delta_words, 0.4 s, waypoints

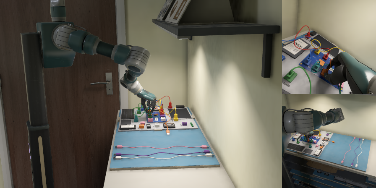R 34 530 1856, 5 99 13, 100 -6 6, 5, tips 15 33 124, 16 59 126, 7 45 62, -10 43 55, -22 42 51. Camera 593, -1 23 97, 100 3 0

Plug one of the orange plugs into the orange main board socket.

R up 1 open 1t500499500i500501500m500500501r500500500l500500501
